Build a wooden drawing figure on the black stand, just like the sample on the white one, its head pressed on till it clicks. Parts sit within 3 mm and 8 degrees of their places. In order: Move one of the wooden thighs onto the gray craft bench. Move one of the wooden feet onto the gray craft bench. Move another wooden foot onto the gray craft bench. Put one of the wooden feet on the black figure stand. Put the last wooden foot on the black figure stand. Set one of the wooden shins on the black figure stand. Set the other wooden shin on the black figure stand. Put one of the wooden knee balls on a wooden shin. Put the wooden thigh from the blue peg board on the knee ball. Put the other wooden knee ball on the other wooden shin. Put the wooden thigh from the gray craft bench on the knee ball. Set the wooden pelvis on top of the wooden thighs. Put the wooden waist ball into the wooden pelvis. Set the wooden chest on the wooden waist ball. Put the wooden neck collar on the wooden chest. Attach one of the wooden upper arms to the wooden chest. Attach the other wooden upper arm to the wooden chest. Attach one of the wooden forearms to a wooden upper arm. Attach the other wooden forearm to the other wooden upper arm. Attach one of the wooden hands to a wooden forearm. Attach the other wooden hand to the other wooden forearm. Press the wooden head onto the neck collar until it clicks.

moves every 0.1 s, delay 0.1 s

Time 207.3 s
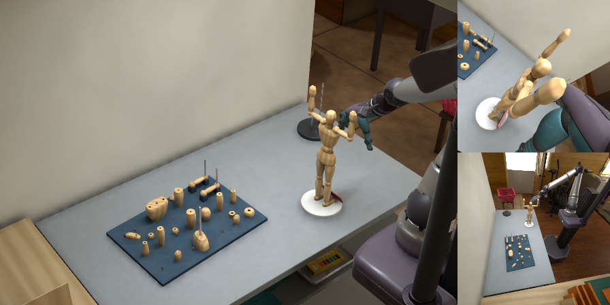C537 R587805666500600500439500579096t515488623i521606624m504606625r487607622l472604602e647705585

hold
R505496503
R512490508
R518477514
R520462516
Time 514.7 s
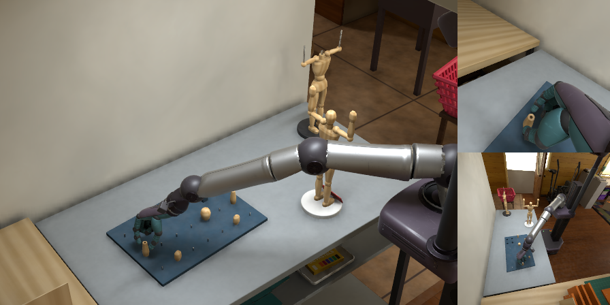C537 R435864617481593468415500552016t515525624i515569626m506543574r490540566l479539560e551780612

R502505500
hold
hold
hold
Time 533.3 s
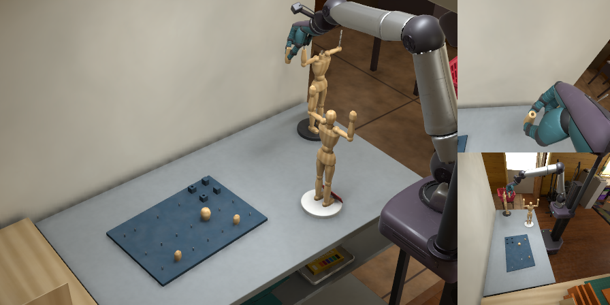C537 R544768727461592492483501598006t515531624i516559626m507545563r490542556l478542551e611702627

R546482554500503501500
R546485555500503501500
R546488555500503501500
R546491555
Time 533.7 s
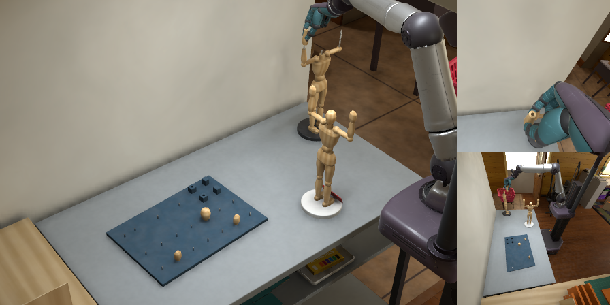C537 R558762745461592493486502599006t515531624i516559626m507545563r490542556l478542551e614705637

R546495555500502500500
R546497555500503501500
R546501555500503501500
R546505555500503501500
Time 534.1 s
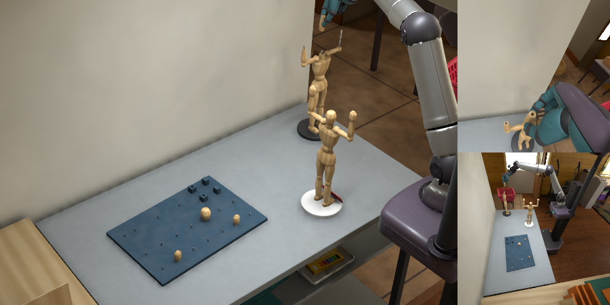C537 R573761764460591493489502599006t515531624i516559626m507545563r490542556l478542551e617712651

R545512553
R542519551500502500500
R535525541500502500500
R524528528
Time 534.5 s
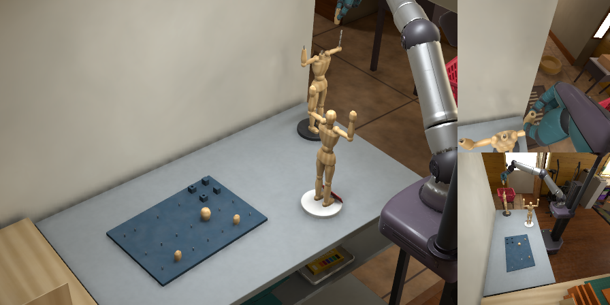C537 R588765782460591494491503600006t515531624i516559626m507545563r490542556l478542551e623726668

R513523514
hold
R501505500
hold
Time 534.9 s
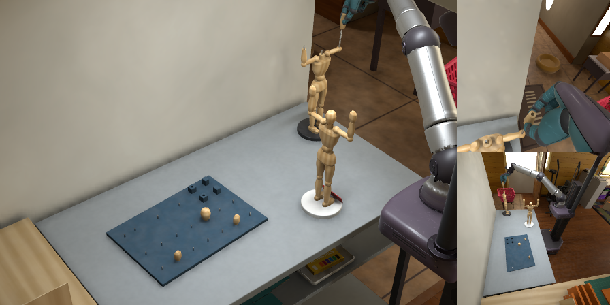C537 R593772788460591494492503600006t515531624i516559626m507545563r490542556l478542551e626734675

hold
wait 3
R500499498
R499499497
hold
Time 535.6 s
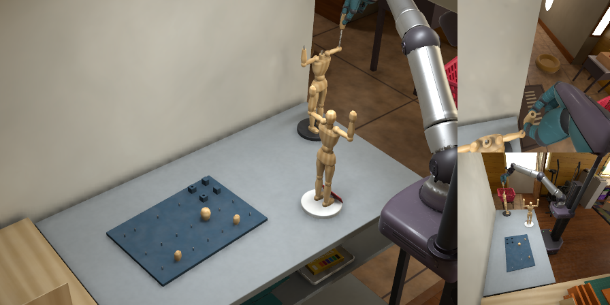C537 R593773787460591494492503600006t515531624i516559626m507545563r490542556l478542551e626734675

hold
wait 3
R500500499
R500502499501500500500
R500504499
